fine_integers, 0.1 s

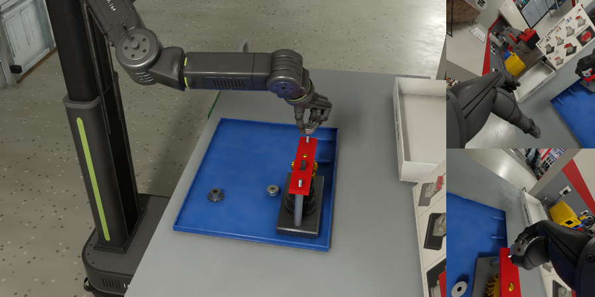R 597 -336 173, 0 0 -100, 58 81 0, 21, tips 13 24 104, 20 57 105, 5 57 105, -9 36 47, -18 35 43. L 501 -102 486, 0 0 -100, -100 0 0, 81, tips 13 10 103, 18 -89 104, 3 -90 105, -11 -90 102, -24 -88 86. Base. Camera 644 -1302 797, -20 79 -58, 98 22 -4
59696,-33572,17315,-9643,-29884,-37,2113,1284,2361,10425,2032,5727,10509,549,5743,10500,-860,3595,4706,-1820,3489,4280,50068,-10191,48590,22214,-22213,-39,8060,1267,1033,10331,1773,-8903,10426,334,-8952,10525,-1053,-9011,10210,-2366,-8788,8574,0,0,0

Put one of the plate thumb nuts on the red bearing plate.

59820,-33720,17164,-9651,-29929,29,651,1390,3559,10010,1861,5147,10331,529,5031,10273,-891,3540,4669,-1766,3413,4336,50046,-10212,48573,22209,-22213,-49,8060,1267,1033,10331,1773,-8903,10426,334,-8952,10525,-1053,-9011,10210,-2366,-8788,8574,12,-20,0
